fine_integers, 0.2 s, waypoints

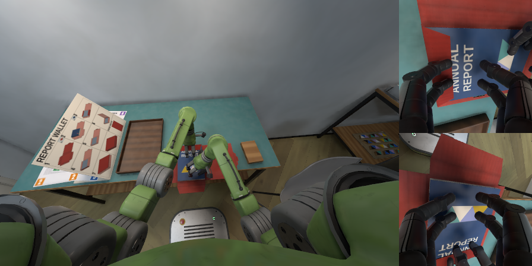R 346 -1 40, -10 41 -91, -22 88 42, 31, tips 18 -23 146, 18 24 146, -18 24 146, -18 -24 146. L 466 15 41, -26 0 -97, -97 1 26, 43, tips 19 30 146, 18 -29 147, -18 -29 147, -18 30 147. Base. Head -5 55. Camera 102 -6 746, 57 -5 -82, -9 -100 0
34581,-145,3991,3731,-30008,-6617,3098,1850,-2297,14583,1842,2401,14624,-1842,2354,14639,-1842,-2440,14647,46582,1505,4143,20759,-20947,-2748,4267,1855,2965,14649,1842,-2902,14674,-1842,-2892,14690,-1842,2952,14674,0,0,0,-878,9592

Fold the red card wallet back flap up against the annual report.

34503,-299,3291,3730,-29964,-6582,4456,1787,-3756,14840,1842,2569,14628,-1842,2572,14643,-1842,-3533,14909,48575,1329,6143,20696,-20944,-2663,4491,1854,2979,14674,1842,-3093,14663,-1842,-3114,14663,-1842,3009,14682,-36,-22,-3,-895,9590
